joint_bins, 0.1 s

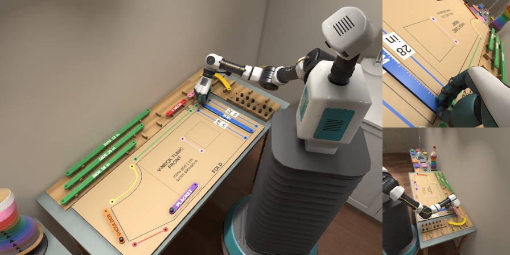R joints 25 34 71 69 -90 -77, 470 -376 28, 1 4 -100, 35 94 4, 7, tips 16 36 123, 23 58 125, 7 58 125, -10 43 56, -22 41 51. Torso joints 405. Base. Camera 338 890 1248, 10 -66 -75, -99 -16 0

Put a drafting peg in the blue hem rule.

128 128 129 128 128 128 0 128 127 129 128 128 128 128 129 129 128 128 128 128 128 128 128 128 128 128
